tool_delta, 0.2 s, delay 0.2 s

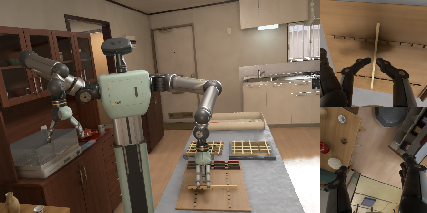R -474 331 1136, 0 100 0, 97 0 23, 126, tips 0 -75 145, 23 74 147, 0 74 147, -23 74 147. L 151 627 1156, -3 99 -11, 20 11 97, 11, tips 0 15 144, 23 -103 129, 0 -13 146, -23 -102 129. Base. Camera 687, -2 20 98, 99 11 0

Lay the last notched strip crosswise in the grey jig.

R500500500500500500500 L499502510500500500501t500500500i500500500m500500500r500500500 B500500500
